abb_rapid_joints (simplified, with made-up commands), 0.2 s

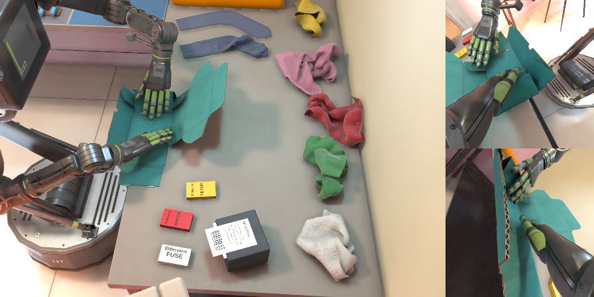R joints -3 21 -7 120 45 -58 -50, 434 -148 746, 46 6 -88, 46 84 30, 28, tips 55 104 74, 27 141 100, 5 152 104, -18 145 98, -40 123 85. L joints 46 31 -49 97 78 -94 -35, 400 111 775, -20 22 -96, 2 97 22, 30, tips 56 -104 75, 27 -144 97, 5 -154 101, -18 -145 97, -40 -122 86. Torso joints 339. Base. Camera 699 -933 1853, -3 61 -79, 100 6 0
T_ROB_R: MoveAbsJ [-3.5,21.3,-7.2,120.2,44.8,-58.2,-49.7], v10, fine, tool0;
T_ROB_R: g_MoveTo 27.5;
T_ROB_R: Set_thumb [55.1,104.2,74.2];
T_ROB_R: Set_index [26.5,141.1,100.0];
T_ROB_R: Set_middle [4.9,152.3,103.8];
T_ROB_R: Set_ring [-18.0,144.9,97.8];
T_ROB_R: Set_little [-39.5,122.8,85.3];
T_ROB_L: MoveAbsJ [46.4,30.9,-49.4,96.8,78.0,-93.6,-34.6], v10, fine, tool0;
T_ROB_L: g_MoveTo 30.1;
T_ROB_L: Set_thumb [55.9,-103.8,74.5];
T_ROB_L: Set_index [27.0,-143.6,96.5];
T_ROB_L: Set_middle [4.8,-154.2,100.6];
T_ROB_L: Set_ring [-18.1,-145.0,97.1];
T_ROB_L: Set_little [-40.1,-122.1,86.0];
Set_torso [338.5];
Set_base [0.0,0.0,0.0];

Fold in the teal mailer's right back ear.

T_ROB_R: MoveAbsJ [-5.1,18.1,-8.4,121.2,36.8,-56.0,-47.9], v80, fine, tool0;
T_ROB_R: g_MoveTo 28.4;
T_ROB_R: Set_thumb [55.0,104.3,74.2];
T_ROB_R: Set_index [27.0,143.8,96.3];
T_ROB_R: Set_middle [4.9,155.2,100.5];
T_ROB_R: Set_ring [-18.0,145.0,97.6];
T_ROB_R: Set_little [-39.8,122.3,85.7];
T_ROB_L: MoveAbsJ [47.4,29.4,-52.7,94.2,75.1,-96.5,-31.9], v80, fine, tool0;
T_ROB_L: g_MoveTo 15.5;
T_ROB_L: Set_thumb [55.2,-103.8,73.8];
T_ROB_L: Set_index [27.1,-143.6,96.6];
T_ROB_L: Set_middle [-4.2,-139.2,114.7];
T_ROB_L: Set_ring [-19.2,-143.1,99.6];
T_ROB_L: Set_little [-39.1,-115.1,93.0];
Set_base [0.1,-0.1,0.0];
